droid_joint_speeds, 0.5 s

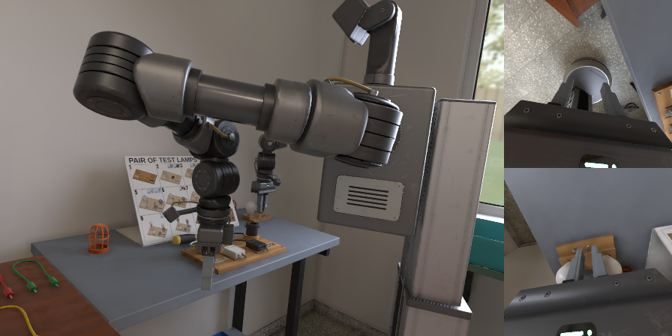R joints 100 69 -120 94 -69 2 137, 445 -546 54, 0 0 -100, 38 93 0, 15. L joints 99 28 -117 143 -69 -13 41, 335 213 84, 0 0 -100, 35 -94 0, 50. Torso joints 746. Base. Camera 62 835 403, 30 -95 -12, -95 -31 9

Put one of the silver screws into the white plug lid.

[-0.01, 0.00, 0.00, 0.00, 0.01, 0.00, 0.00, 0.86, 0.00, 0.00, 0.00, 0.00, 0.00, 0.00, 0.00, 0.54, 0.000, 0.000, 0.000, 0.000]
